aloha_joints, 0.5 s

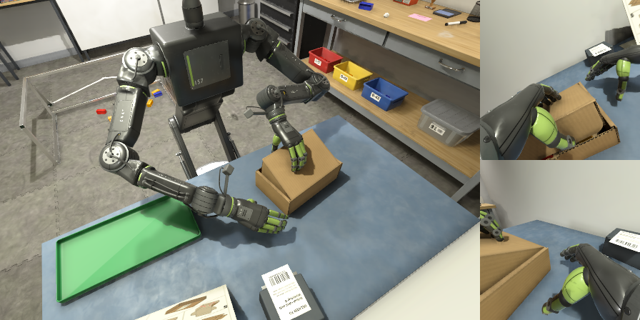R joints 56 36 -71 78 101 -28 4, 568 -41 51, -12 66 -74, 91 38 18, 96, tips 15 -13 123, 21 105 124, 4 106 125, -13 107 122, -28 103 103. L joints 49 35 -64 128 13 -93 81, 468 85 117, 26 -15 -95, -96 -15 -24, 83, tips 15 2 124, 21 -94 125, 5 -98 125, -13 -96 121, -28 -93 108. Torso joints 402. Base. Camera 901 -298 760, -60 30 -74, 49 87 -4
[0.857, 0.612, -1.114, 2.231, 0.225, -1.619, 1.421, 0.87, 0.015, 0.002, 0.124, 0.021, -0.094, 0.125, 0.005, -0.098, 0.125, -0.013, -0.096, 0.121, -0.028, -0.093, 0.108, 0.979, 0.620, -1.238, 1.366, 1.767, -0.495, 0.064, 1.00, 0.015, -0.013, 0.123, 0.021, 0.105, 0.124, 0.004, 0.106, 0.125, -0.013, 0.107, 0.122, -0.028, 0.103, 0.103, 0.402, 0.000, 0.000, 0.000]

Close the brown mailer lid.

[0.877, 0.591, -1.088, 2.215, 0.324, -1.671, 1.404, 1.00, 0.015, 0.012, 0.123, 0.021, -0.105, 0.124, 0.004, -0.110, 0.125, -0.013, -0.107, 0.121, -0.028, -0.104, 0.102, 1.054, 0.788, -1.318, 1.737, 0.867, -0.593, 1.153, 0.96, 0.015, -0.002, 0.125, 0.021, 0.099, 0.125, 0.004, 0.099, 0.125, -0.013, 0.100, 0.122, -0.028, 0.097, 0.106, 0.402, 0.000, 0.000, 0.000]
